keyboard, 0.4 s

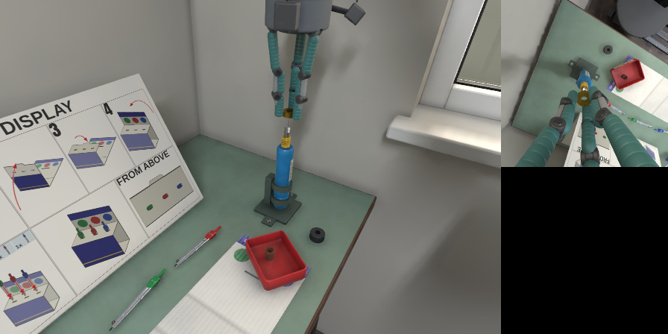R 75 236 539, 1 100 0, 62 -1 -79, 22. Base. Camera 1258, 1 56 83, 100 -2 0

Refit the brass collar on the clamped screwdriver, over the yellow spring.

> a1 f16 x9
